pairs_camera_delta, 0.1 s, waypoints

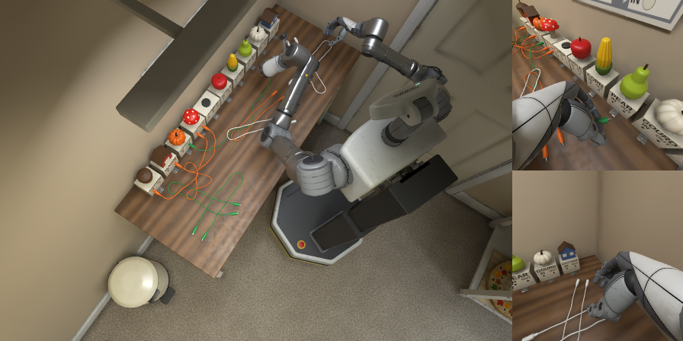R 316 -580 1594, -58 35 74, -23 -94 27, 40, tips 14 23 134, 25 79 135, 6 79 135, -11 80 131. L 50 -473 1627, -4 -31 95, 84 -52 -13, 0, tips 18 -39 122, 20 -59 123, 7 -49 68, -12 -47 60. Base. Camera 1513, 6 -29 -96

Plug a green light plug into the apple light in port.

R: position x=+0 y=+0 z=+0 rotation rx=+0.6 ry=+0.3 rz=-0.1 grip=-1 thumb thumb_x=+0 thumb_y=+0 thumb_z=+0 index index_x=+0 index_y=+0 index_z=+0 middle middle_x=+0 middle_y=-1 middle_z=+0 | L: position x=-10 y=-4 z=+6 rotation rx=+0.7 ry=-0.4 rz=-4.1 thumb thumb_x=+2 thumb_y=-15 thumb_z=-7 index index_x=+2 index_y=+13 index_z=-7 middle middle_x=+0 middle_y=+0 middle_z=-1 ring ring_x=+0 ring_y=+0 ring_z=+0 | base forward=+0 left=+0 turn_left=+0.0
